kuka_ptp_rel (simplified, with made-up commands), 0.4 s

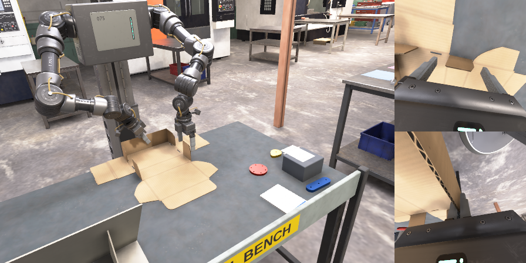R joints 48 21 -101 102 -38 -32 56, 327 -2 44, 0 47 -88, -100 0 -1, 3. L joints 66 11 -96 67 -70 -17 54, 526 116 76, 0 0 -100, 100 0 0, 103. Torso joints 916. Base. Camera 1476 -388 680, -77 46 -45, 53 84 -5

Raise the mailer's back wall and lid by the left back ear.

R: GRIP(0.0)
L: PTP_REL {A1 -3.74, A2 -1.60, A3 -1.68, A4 -5.63, A5 4.93, A6 -0.51, A7 -4.26}
